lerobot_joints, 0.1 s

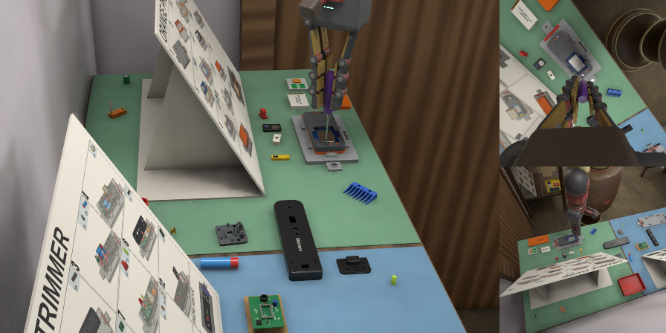R joints 44 10 35 102 0 33 96, 378 -340 916, 0 1 -100, -63 78 1, 14. Torso joints 243. Base. Camera 839 571 1418, -29 -80 -53, -94 33 2
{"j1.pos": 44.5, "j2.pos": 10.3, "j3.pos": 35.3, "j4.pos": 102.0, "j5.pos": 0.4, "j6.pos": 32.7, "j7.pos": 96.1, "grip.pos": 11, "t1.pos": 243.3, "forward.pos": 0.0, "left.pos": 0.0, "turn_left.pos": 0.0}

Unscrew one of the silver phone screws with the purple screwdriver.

{"j1.pos": 44.4, "j2.pos": 10.1, "j3.pos": 35.5, "j4.pos": 102.2, "j5.pos": -0.1, "j6.pos": 32.4, "j7.pos": 66.5, "grip.pos": 4, "t1.pos": 243.2, "forward.pos": 0.0, "left.pos": 0.0, "turn_left.pos": 0.0}
